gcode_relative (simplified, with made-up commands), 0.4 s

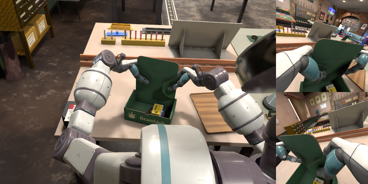R 799 79 954, 6 73 -68, 99 -13 -4, 21, tips 20 25 153, 30 66 155, 6 67 154. L 827 202 954, -27 -69 -67, -94 33 3, 7, tips 22 -43 152, 30 -70 154, 6 -71 152. Base. Camera -138 244 1686, 76 0 -65, 2 -100 3

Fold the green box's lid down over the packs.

T1 G91 G1 X0.4 Y-1.0 Z0.0 A0.0 B-0.2 C-0.3 S0.0
T1 M100 (thumb) 1.1 21.6 -6.0
T1 M100 (index) -1.2 -15.2 -7.1
T1 M100 (middle) 0.0 -7.9 -3.2
T2 G91 G1 X0.0 Y0.0 Z0.0 A0.0 B0.0 C0.0 S0.0
T2 M100 (thumb) -0.6 7.2 1.9
T2 M100 (index) -0.4 -3.8 1.4
T2 M100 (middle) -0.2 -2.5 2.4
